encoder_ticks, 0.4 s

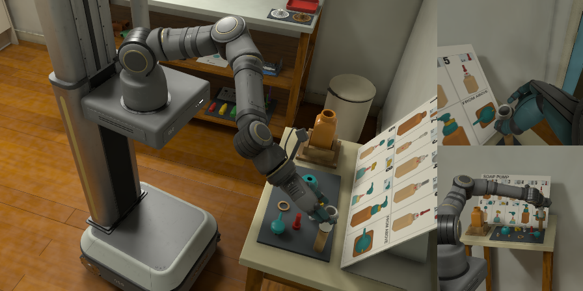R joints -22 70 -74 87 129 50 -19, 667 -178 150, 60 45 -66, 60 -80 0, 25, tips 13 13 104, 13 65 105, 5 36 62. Torso joints 529. Base. Camera 711 -759 812, -34 65 -68, 87 49 3
1796,2848,1210,3041,3515,2613,1826,25,13,13,104,13,65,105,5,36,62,529,0,0,2048

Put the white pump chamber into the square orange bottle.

1796,2849,1210,3039,3517,2611,1826,26,12,12,105,13,67,105,5,37,62,529,0,0,2048
